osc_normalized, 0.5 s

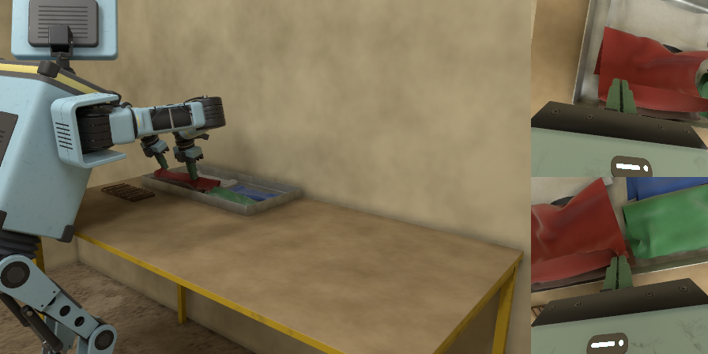R 555 -67 880, 25 0 -97, 1 -100 0, 1. L 573 132 883, 46 0 -89, 1 -100 0, 2. Base. Camera -655 -1472 1366, 73 63 -26, 66 -76 1

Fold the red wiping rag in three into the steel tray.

[0.180, 0.015, -0.050, -0.002, -0.029, 0.002, 1.00, 0.174, 0.008, -0.048, 0.001, -0.017, -0.001, 1.00, 0.000, 0.000, 0.000]
